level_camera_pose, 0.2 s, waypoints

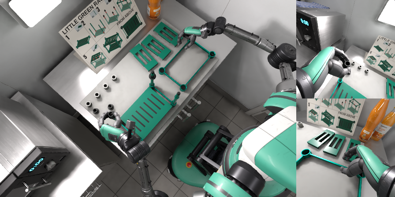R 192 1004 573, -29 90 -33, -75 0 66, 28, tips 15 26 124, 24 68 125, 6 68 125, -10 41 66, -21 39 59. L -153 823 148, -8 66 75, 100 2 8, 19, tips 15 -30 124, 23 -63 125, 7 -64 125, -10 -43 56, -22 -42 51. Base. Camera 1069, 0 97 26, 100 0 0
R548751393471590467425500566028t500500500i500500500m500500500r500500500l500500500 L462706287492566575600502508019t500500500i500500500m500500500r500500500l500500500 B500500500

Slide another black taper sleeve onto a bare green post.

R548751393471590466424500565028i500500499m500499500l500500499 L462711287494568573600500508004t500492498i500505498m500504498l501501501
